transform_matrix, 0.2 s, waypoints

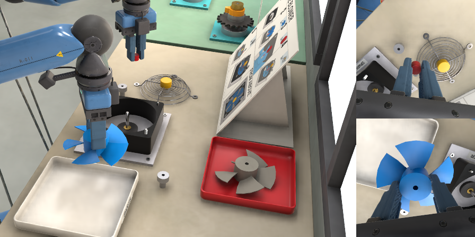R 309 -181 119, 0 -1 -100, -29 96 -1, 51. L 368 172 120, 0 0 -100, 87 50 0, 17. Base. Camera 435 -988 746, 4 81 -58, 100 -1 6
right matrix: -0.957 -0.289 -0.003 0.309 -0.289 0.957 -0.010 -0.181 0.006 -0.009 -1.000 0.119; gripper: 0.051
left matrix: -0.500 0.866 0.001 0.368 0.866 0.500 0.001 0.172 0.001 0.001 -1.000 0.120; gripper: 0.017
base: 0.000 0.000 0.000

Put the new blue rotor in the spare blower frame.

right matrix: -0.959 -0.282 0.000 0.330 -0.282 0.959 0.000 -0.121 0.000 0.000 -1.000 0.119; gripper: 0.041
left matrix: -0.500 0.866 0.000 0.369 0.866 0.500 0.000 0.172 0.000 0.000 -1.000 0.120; gripper: 0.000
